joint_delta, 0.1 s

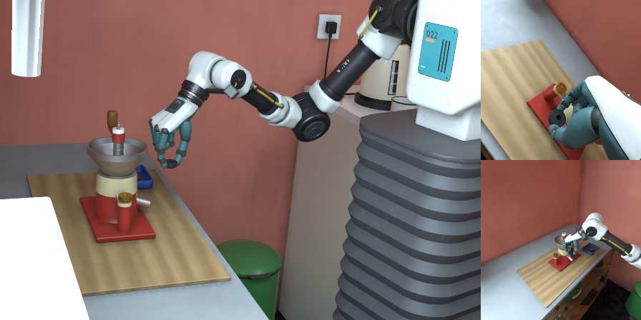R joints 13 28 110 31 -83 2, 493 -336 167, 1 0 -100, 99 15 1, 12, tips 15 28 124, 16 65 125, 7 45 63, -10 42 56, -22 42 51. Torso joints 397. Base. Camera 1273 969 714, -56 -76 -33, -82 57 8

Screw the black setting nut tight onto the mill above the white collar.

R580537473557450489488t501512497i502486496m500500500r500500500l501499501 B500500500
